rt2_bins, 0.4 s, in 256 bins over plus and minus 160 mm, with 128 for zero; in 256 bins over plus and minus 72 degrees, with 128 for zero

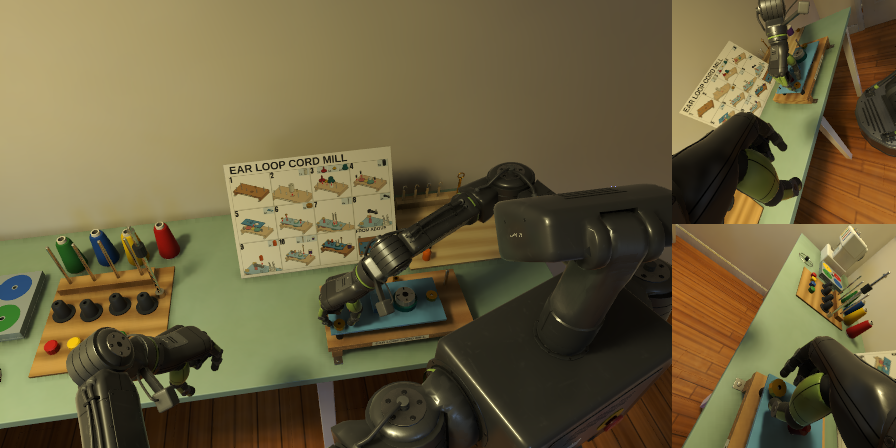R 386 134 867, 0 -1 -100, 47 88 -1, 18, tips 14 24 124, 15 70 125, 6 44 74, -10 40 66, -21 39 59. L 332 432 996, -1 -1 -100, -40 92 0, 25, tips 15 -19 125, 15 -74 125, 7 -44 74, -10 -41 66, -21 -39 60. Base. Camera -144 405 1770, 63 -32 -71, -48 -88 -3

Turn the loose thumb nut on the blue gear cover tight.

0 128 128 128 128 127 183 207 128 128 128 128 128 128 128 128 128 128 128 128 128 128 128 128 128 128 128 128 128 189 128 128 128 128 128 128 128 128 128 128 128 128 128 128 128 128 128 128
